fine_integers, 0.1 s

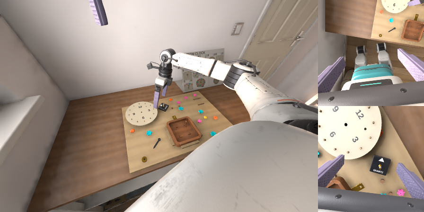R 534 -355 107, 5 14 -99, 51 -85 -10, 128. L 340 -30 531, 0 0 -100, 0 -100 0, 128. Base. Camera 136 -49 542, 57 -43 -70, -60 -80 0
53374,-35483,10711,-29066,-7968,-1232,12800,34030,-2955,53075,31416,13,11,12800,0,0,0

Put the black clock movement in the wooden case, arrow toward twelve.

53291,-37531,11222,-30081,-7400,-388,12800,34025,-2953,53078,31410,14,4,12800,-22,0,0
